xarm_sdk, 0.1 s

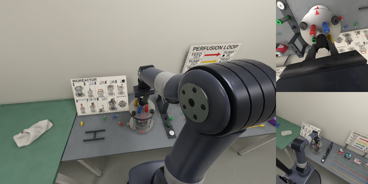R 466 66 275, 22 3 -97, -15 99 0, 41. Base. Head -7 44. Camera 23 144 763, 72 -8 -69, -11 -99 0
arm.set_servo_cartesian([465.6, 66.2, 275.0, 179.9, 12.9, -171.4])
arm.set_gripper_position(318)
base.move(0.0, 0.0, 0.0)
head.move(-6.6, 43.6)

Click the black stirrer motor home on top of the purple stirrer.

arm.set_servo_cartesian([465.4, 66.7, 273.0, 179.9, 13.1, -171.4])
arm.set_gripper_position(241)
base.move(0.0, -0.1, 0.0)
